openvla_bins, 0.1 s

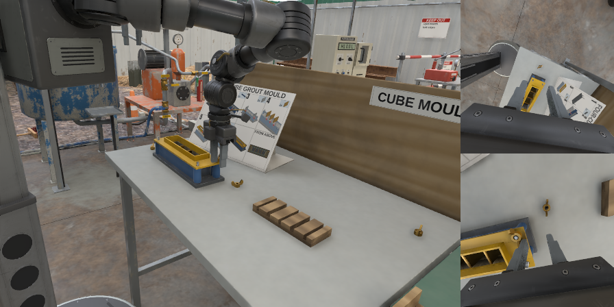R -37 23 976, -4 93 36, 59 31 -75, 38. L -358 -409 1155, -4 93 35, 67 -24 70, 40. Base. Camera 1277, 4 -93 -36

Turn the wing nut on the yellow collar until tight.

126 125 134 128 128 128 87 128 128 128 128 128 128 93 128 128 128
